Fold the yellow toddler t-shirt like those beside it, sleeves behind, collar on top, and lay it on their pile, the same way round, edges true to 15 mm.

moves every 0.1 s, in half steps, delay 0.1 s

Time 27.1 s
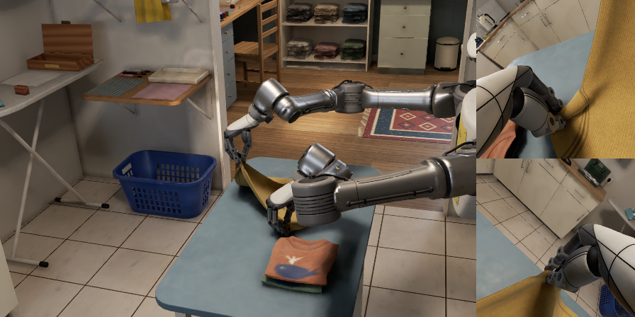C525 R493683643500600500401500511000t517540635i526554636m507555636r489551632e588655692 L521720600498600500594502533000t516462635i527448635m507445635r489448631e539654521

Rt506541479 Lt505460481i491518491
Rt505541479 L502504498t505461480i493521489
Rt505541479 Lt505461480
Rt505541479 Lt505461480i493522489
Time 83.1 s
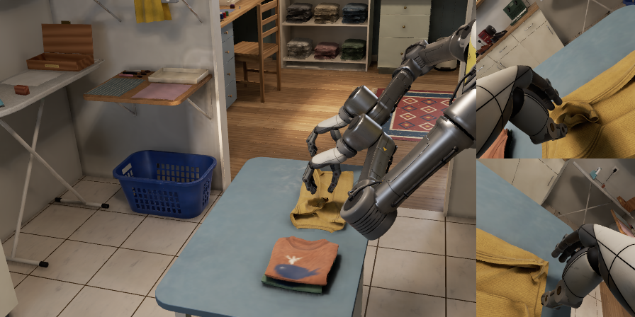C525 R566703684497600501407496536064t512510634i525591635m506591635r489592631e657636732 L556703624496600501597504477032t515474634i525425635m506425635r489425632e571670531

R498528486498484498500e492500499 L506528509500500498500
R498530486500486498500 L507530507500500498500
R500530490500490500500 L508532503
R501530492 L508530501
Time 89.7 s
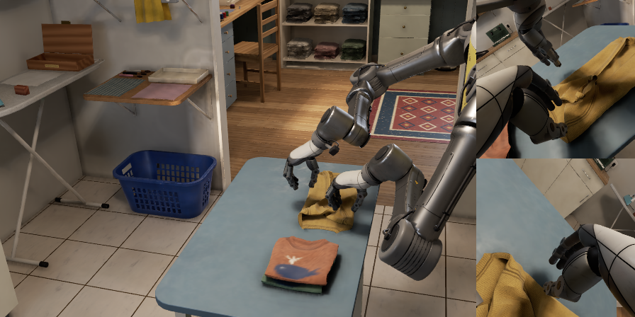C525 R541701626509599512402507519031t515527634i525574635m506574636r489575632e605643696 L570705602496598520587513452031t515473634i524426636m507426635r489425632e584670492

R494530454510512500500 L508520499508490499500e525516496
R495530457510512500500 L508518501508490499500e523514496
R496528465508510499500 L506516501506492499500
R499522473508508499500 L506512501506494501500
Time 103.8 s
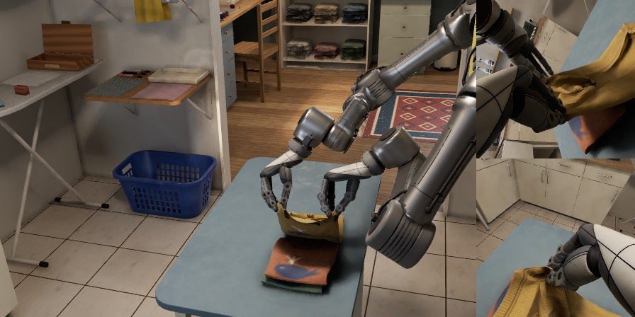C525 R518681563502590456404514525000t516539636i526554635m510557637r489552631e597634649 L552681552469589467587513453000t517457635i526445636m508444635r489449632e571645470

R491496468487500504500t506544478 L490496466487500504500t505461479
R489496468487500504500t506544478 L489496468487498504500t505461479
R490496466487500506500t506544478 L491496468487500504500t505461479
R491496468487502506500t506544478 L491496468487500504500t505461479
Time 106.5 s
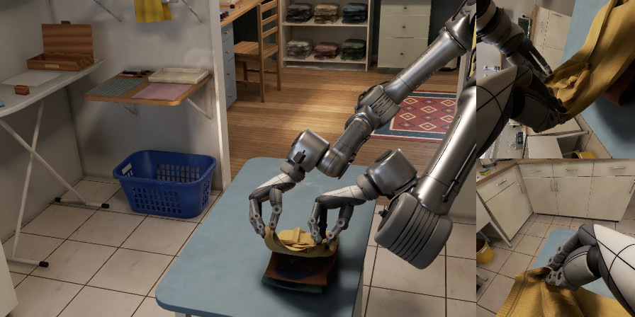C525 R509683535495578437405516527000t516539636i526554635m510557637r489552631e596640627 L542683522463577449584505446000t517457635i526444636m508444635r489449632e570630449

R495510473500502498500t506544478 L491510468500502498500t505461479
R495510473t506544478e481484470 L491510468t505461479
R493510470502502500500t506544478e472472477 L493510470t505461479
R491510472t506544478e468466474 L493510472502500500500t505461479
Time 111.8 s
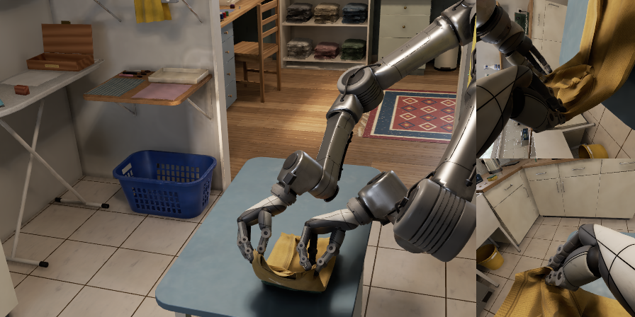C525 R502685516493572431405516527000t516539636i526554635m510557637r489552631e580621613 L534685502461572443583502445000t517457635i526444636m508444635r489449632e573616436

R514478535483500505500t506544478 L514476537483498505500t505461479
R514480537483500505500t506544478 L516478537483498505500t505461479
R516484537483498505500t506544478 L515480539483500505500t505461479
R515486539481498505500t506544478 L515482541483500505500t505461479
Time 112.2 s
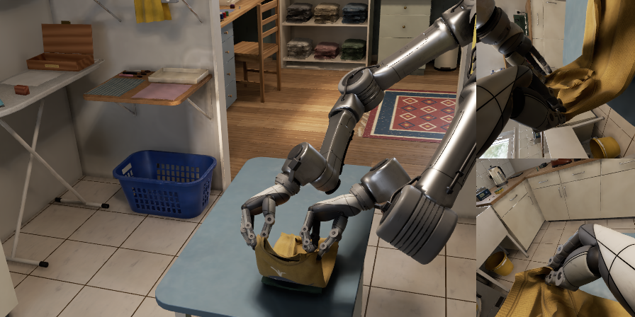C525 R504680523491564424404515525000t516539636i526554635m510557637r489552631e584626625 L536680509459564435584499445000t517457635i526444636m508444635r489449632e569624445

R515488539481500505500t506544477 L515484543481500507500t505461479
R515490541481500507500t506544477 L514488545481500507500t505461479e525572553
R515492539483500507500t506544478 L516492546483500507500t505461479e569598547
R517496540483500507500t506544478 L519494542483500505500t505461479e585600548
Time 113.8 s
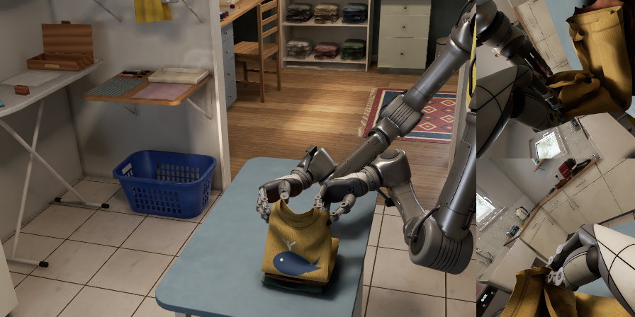C525 R514681553485524404402510518000t516539636i526554635m510557637r489552631e619654642 L547680542452524416585488448000t517457635i526444636m508443635r489449632e598664487

R504504511496500501500t506544478 L506506511t505462480e518508515
R505502507t506544478 L505504507498502502500t505462480e514506511
R504500503498500500500t506544478 Lt505462480e509504506
Rt506544478 L502498500t505462480
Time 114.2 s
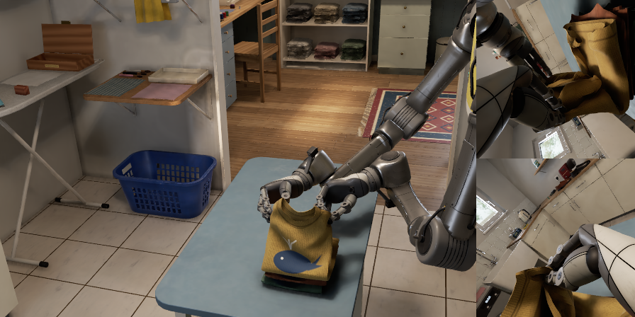C525 R514682556484521403402510518000t516539636i526554635m510557637r489552631e622656642 L548681545452520415585487449000t517457635i526444636m508443635r489449632e602666491

Rt506544478 Lt505462480
Rt506544478 Lt505462480
Rt506544478 Lt505462480
Rt506544478 Lt505462480
R500498498t506544477 Lt505462480
Rt506544477 Lt505462480
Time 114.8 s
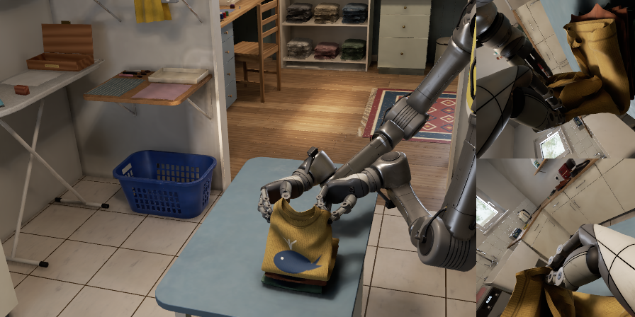C525 R515682556484520403402510518000t516539636i526554635m510557637r489552631e622656642 L548681545451520415585487448000t517457635i526444636m508443635r489449632e603666491

Rt506544478 Lt505462480
Rt506544478 Lt505462480
Rt506544478 Lt505462480
Rt506544477 Lt505462480
R502500502t506544477 L502500502t505462480
R503502505t506544478 L503502505t505462480e510504510
R505506509498500502500t506544478 L505506509498498500500t505462480e520506516
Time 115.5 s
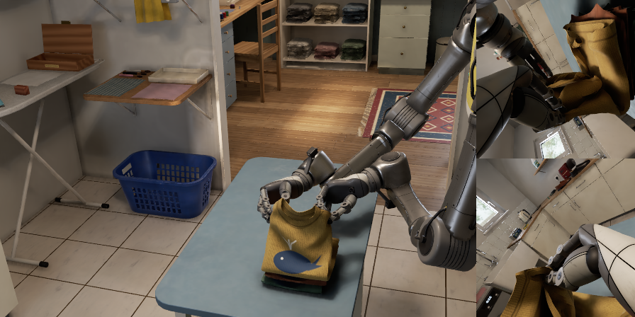C525 R514683556485520403402510518000t516539636i526554635m510557637r489552631e622656642 L548681545451520415585487448000t517457635i526444636m508443635r489449632e603666491

R508508514t506544478 L508510514496500501500t505462480e523506520
R507512517496500501500t506544477 L509514518t505462480e526508525
R509516520495500503500t506544477 L508518522496500501500t505462480e534510528
R509520520493500503500t506544478 L508520522496500501500t505462480e527508531
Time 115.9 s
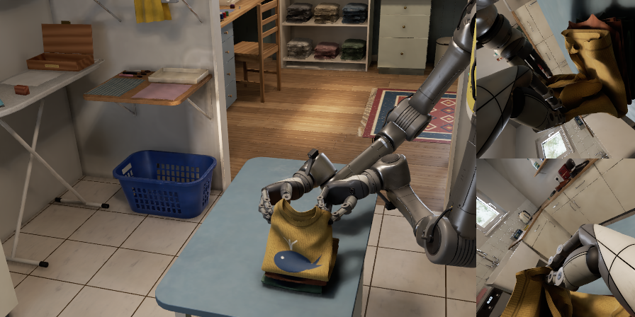C525 R515685559484518403402510518000t516539636i526554635m510557637r489552631e624657641 L549684548451518414585486449000t517457635i526444636m508443635r489449632e608668494

R508518522t506544478 L508520522495500503500t505462480
R506518521496500501500t506544478 L509522520495500503500t505462480
R507520519496500501500t506544477 L507522519496500501500t505462480
R509520518496500501500t506544477 L509522520496502499500t505462480
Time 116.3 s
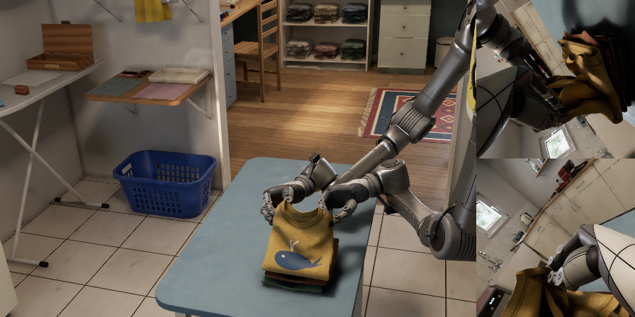C525 R517689563484514402402509517000t516539636i526554635m510557637r489552631e626659640 L550688552452514414585486450000t517457635i526444636m508443635r489449632e612669500

R509520518496500501500t506544478 L509522518t505462480
R507522517t506544478 L507522517498500502500t505462480
R505522515498500502500t506544478 L507524517498500502500t505462480
R505522515t506544477 L505524515t505462480
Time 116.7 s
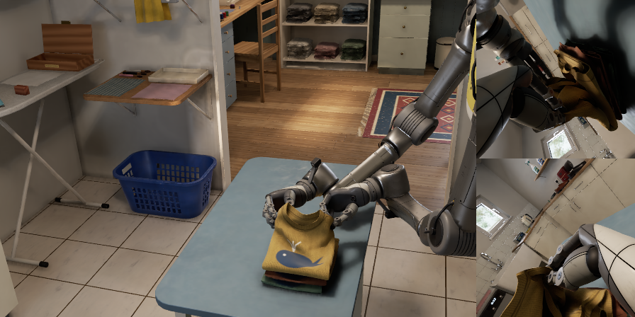C525 R518694567484512402402508517000t516539636i526554635m510557637r489552631e628660639 L551693557451511413585485450000t517457635i526444636m508443635r489449632e613669505

R508524514498500500500t506544477 L506526513t505462480
R506522511t506544478 L506524511500500500500t505462480
R506520509t506544478 L506522509t505462480
R505514507t506544478 L505516507t505462480
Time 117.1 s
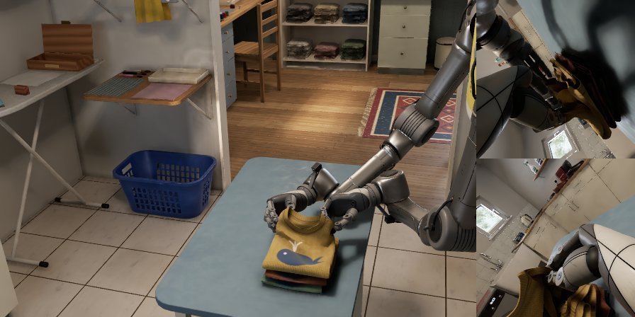C525 R519699570484511402402509517000t516539636i526554635m510557637r489552631e628660637 L552699559451510413585485450000t517457635i526444636m508443635r489449632e614669509

R503510505t506544478 L503510505t505462480
Rt506544478 L502504500500500500500t505462480
R502500500t506544478 Lt505462480
Rt506544478 Lt505462480
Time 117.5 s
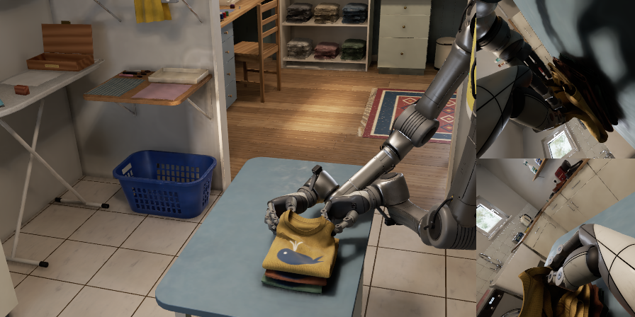C525 R519700571484511402402509517000t516539636i526554635m510557637r489552631e628660637 L553701560451510413585485450000t517457635i526444636m508443635r489449632e614669511

Rt506544478 Lt505462480
Rt506544478 Lt505462480
Rt506544478 Lt505462480
Rt506544478 Lt505462480
R502498498500500502500t506544478 Lt505462480
Rt506544478 L501498496t505462480
Rt506544478 Lt505462480
Rt506544478 Lt505462480
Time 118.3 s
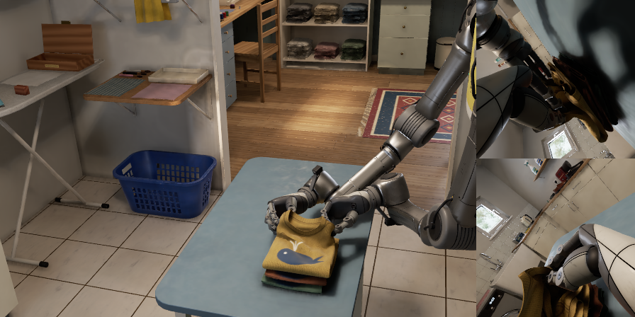C525 R519701571484510402402508517000t516539636i526554635m510557637r489552631e628660636 L552701560451510413585485450000t517457635i526444636m508443635r489449632e614669510

Rt506544478 Lt505462480
R500498500t506543479i495482491m495484492 Lt505463481i493523489m498510495r500499500
Rt503528488i497493496m497493495r500507501 L504500499t502478489i497511494m498502497r500492500
R498500500t500503497i500510500m497508498r500515501 Lt499502498i499492500m499490500r500481502
R498500500t498489499i501513500m497515499r500519501 L506500499t497515500i499484500m499484500r500481500
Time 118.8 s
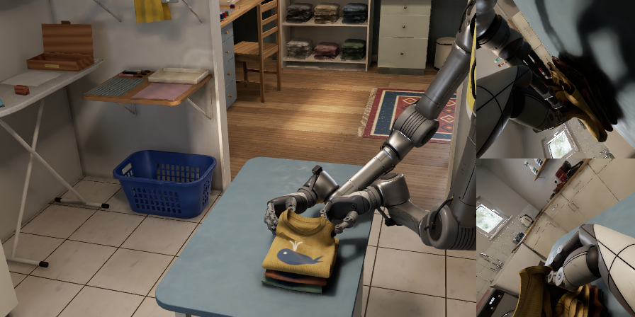C525 R519701571484510402402508517001t517540636i524556635m510558637r489555631e628660636 L553701560451510413585485450000t517456634i527443636m507442635r489444632e614669510

Rt498485499i500518500m498516499r500512500 L506500499t497519501i499482500m500484501
R498498500t498485500i500514500m498512499r500509499 Li499487499m500491500r500493499
Rt499495499i500507500m499504499 L505500497t499505500i499495499
R498500500i500501500 L505500497i499500500m500501500
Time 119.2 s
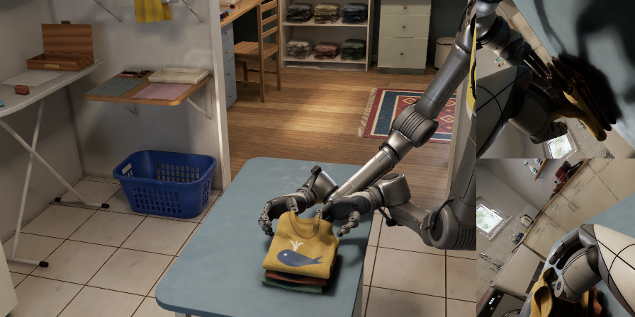C525 R518701571484510402402508517032t515526634i525575635m506575635r489572631e627660636 L553701560451510413585485450032t515473634i525425635m507425635r489427632e615669510

R498500500t500501500 L505500497i500501500
R498498500i500499500 L504500499
R498498500 L504500499
L507500497
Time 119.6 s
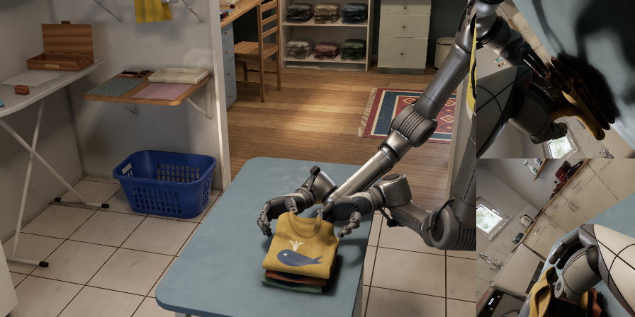C525 R517701571484510402402508517031t515527634i525574635m506574635r489574631e626660636 L554701560451510413585485450030t515473634i525426635m507426635r489426632e615669510

R500498502
R501498504 L504500501
R503500507 L505500507
R504500511 L506498511502500498500
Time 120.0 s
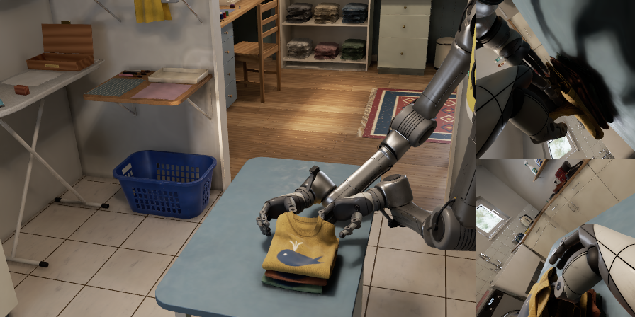C525 R517701572484510402402508517031t515527634i525574635m506574635r489574631e626660636 L555702560451510413585485450030t515473634i525426635m507426635r489426632e615669510

R507498517 L509496516504500499500
R508496526502500498500 L512496522507500497500
R511496530 L516498527509500497500
R510496534504500499500 L515496531511500498500
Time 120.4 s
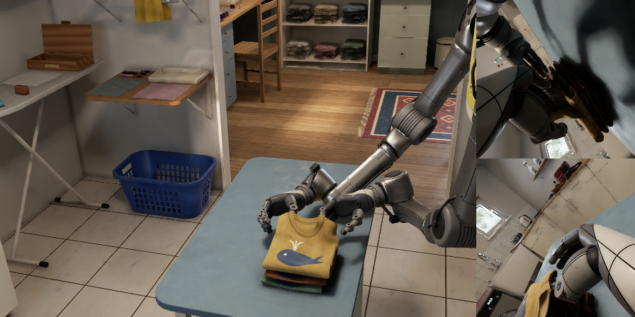C525 R518701576484512402402509517031t515527634i525574635m506574635r489574631e627659639 L557701564451514414585485450030t515473634i525426635m507426635r489426632e617669513

R512496537 L515496531513500496500
R512494537504500501500 L517494531513500496500e500498520
R512494537506500501500 L517494531515500495500e489496518
R511492539510500502500 L516492533517500495500e482494519
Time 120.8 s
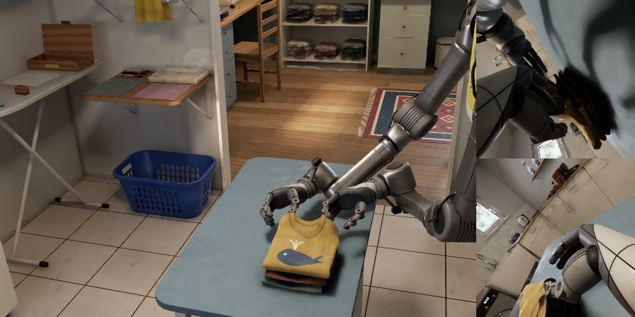C525 R520701584484514402402508517031t515527634i525574635m506574635r489574631e630659646 L560701570452522415585487449030t515473634i525426635m507427635r489426632e618669517

R511490539509500504500 L517490531517498493500e480494519
R512490537509500504500 L516490527519498493500e487496514
R511490532511500504500 L515490519519498493500e505500507
R509486530513500504500 L511488506519498493500e515504497
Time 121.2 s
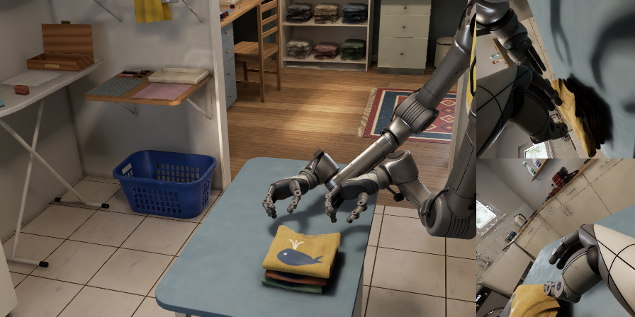C525 R522699592483521404402505518031t515527634i525574635m506574635r489574631e633657653 L563700577454536419585490448030t515473634i525426635m507427635r489426632e615668520

R509486528515500505500 L511488498519498493500
R508484526518500503500 L509486494519498493500
R508482524520500503500 L510486492519496493500
R508480522522500504500 L512484490521496494500
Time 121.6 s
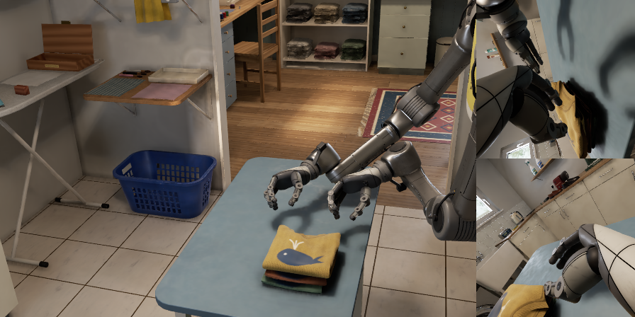C525 R524697598482532407402501519031t515527634i525574635m506574635r489574631e636654661 L565698577458549424585493448030t515473634i525426635m507427635r489426632e618669518

R506478521522498502500 L514482492521498494500
R506474521524498500500 L516480491521498494500
R505474519528498501500 L514480490521496494500
R505472517530496501500 L516480489522496492500
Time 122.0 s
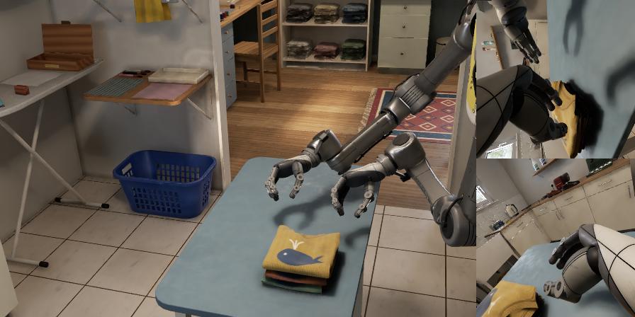C525 R525694604482547414402496518031t515527634i525574635m506574635r489574631e636648671 L568695576462563432586496449030t515473634i525426635m507427635r489426632e622670514

R506470513530496501500 L516478491522496492500
R504472511530496501500 L516478491521496494500
R505474509529496499500 L516480491519496493500
R503476507525496498500 L514484490515496495500
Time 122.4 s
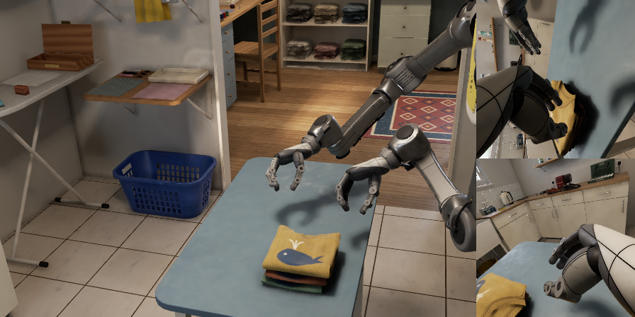C525 R526689607484564425401492515031t515527634i525574635m506574635r489574631e631635683 L571692575468575442587499451030t515473634i525426635m507427635r489426632e626670510

R503482505520496500500 L512488492511496496500e506500491
R502488500514498500500 L507492493509498497500
R502492500508498499500 L505494495
L503496496502500498500
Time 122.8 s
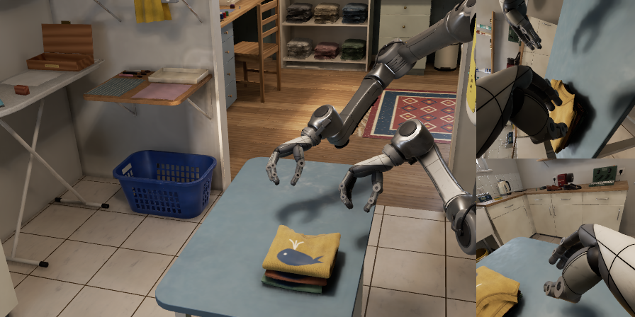C525 R526686609485573434401491512031t515527634i525574635m506574635r489574631e624623689 L573690574471580448588500452030t515473634i525426635m507427635r489426632e629670507

hold
hold
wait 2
R501496496
R501496494
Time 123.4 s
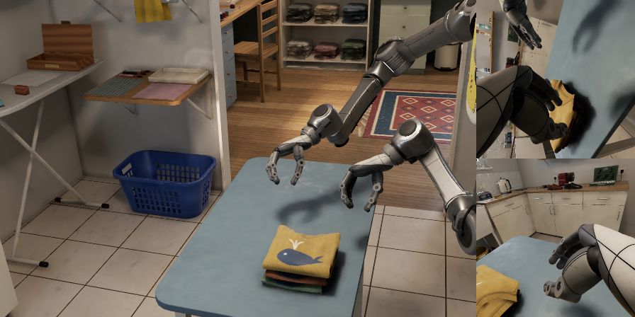C525 R526686609486574434401491512031t515527634i525574635m506574635r489574631e623621689 L573690574472581448588500452030t515473634i525426635m507427635r489426632e629670507

R501498494
hold
hold
L501498496t500501500i500499500m500498500r500499500
L497498493502500500500t499504500i500496500m500495500r500495500
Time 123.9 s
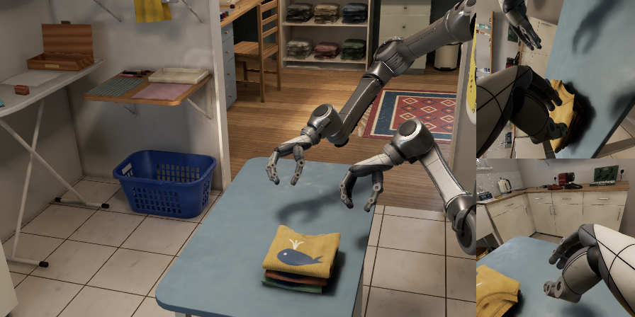C525 R526686609486574434401491512031t515527634i525574635m506574635r489574631e622621689 L573690574472580448588500452030t515473634i525426635m507427635r489426632e629670507

L492496490504498499500t499508500i500492500m500492500r500492500
L486494485506498499500t498510500i500490500m500490500r500490499
L481494480507498497500t498511500i500489500m500489500r500489499
L476494477509498497500t498511500i500489500m500489500r500489500
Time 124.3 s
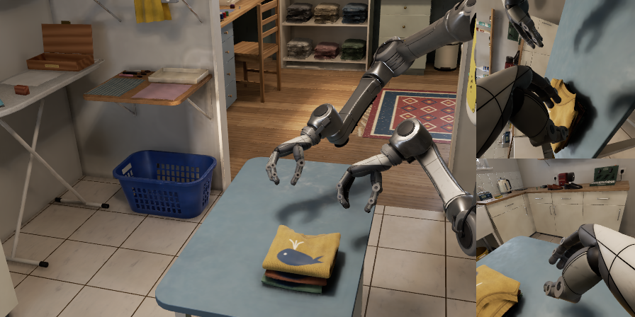C525 R526686609486574434401491512031t515527634i525574635m506574635r489574631e622621689 L572689573473582450588501453045t514480634i525418635m507418635r489418632e629671506

L472492475511496496500t498511500i500489500m500489500r500489500
L469492470513496496500t498511499i500489500m500489500r500489500
L467494470513496496500t498511499i500489500m500489500r500489500
L467494470513496496500t499509500i500491500m500491500r500491500
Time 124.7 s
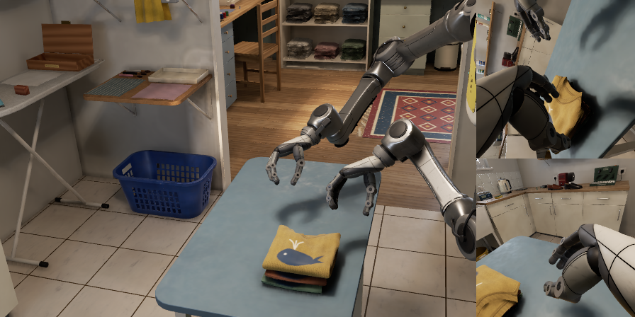C525 R526686609486574434401491511031t515527634i525574635m506574635r489574631e622621689 L566688569477586455589501455073t511494634i525404635m507404635r489404631e628671502

L466494472513496494500i500495500
L464496471513496494500e484498475
L464496471515496497500e483498473
L464496471515496497500e484498473
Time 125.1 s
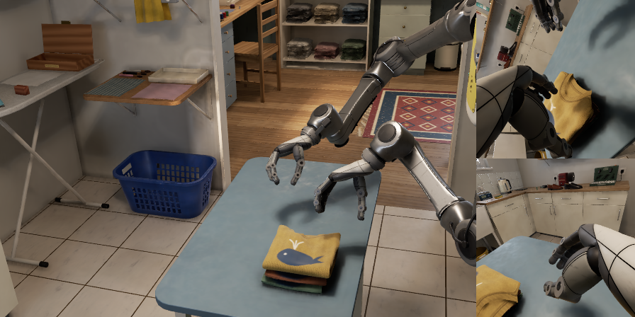C525 R526686609486574434401491512031t515527634i525574635m506574635r489574631e622621689 L559688563482591463591501458091t510503634i525395635m507395635r489395631e626670497

L466496472513496496500e475496469
L466498474513496496500e473494469
L464500471515496497500
L462502471517496497500
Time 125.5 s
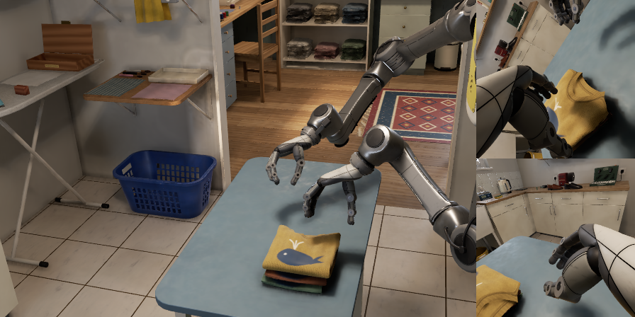C525 R526686609486574434401491512031t515527634i525574635m506574635r489574631e623621689 L551687558486595471592502461091t510503634i525395635m507395635r489395631e621669491

L459504470517496495500
L457506470517496495500
L457510470519496495500
R500498498 L458514472519494495500
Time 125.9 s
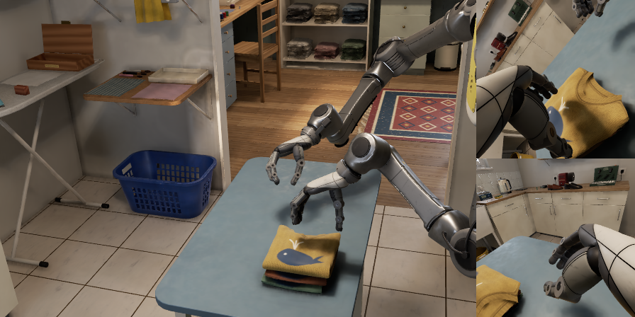C525 R526686608486574434401491512031t515527634i525574635m506574635r489574631e623621689 L542689553490598482593503464091t510503634i525395635m507395635r489395631e619668486

L462516475517494495500
L466518476515496497500
L471520479513498498500
L476522484511498498500
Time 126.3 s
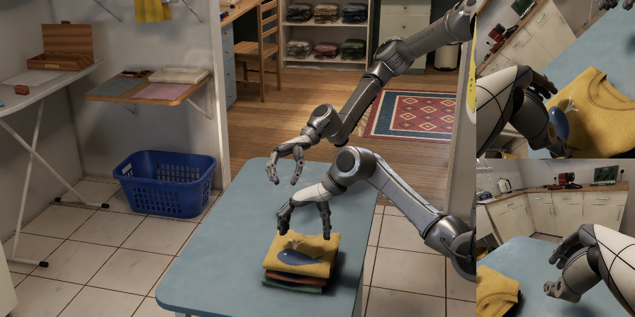C525 R526686608486574434401491512031t515527634i525574635m506574635r489574631e622621689 L534692549495600494594503467091t510503634i525395635m507395635r489395631e618667481

L486522489508498499500
L491526492
L497530493502500500500
L499530496502500498500
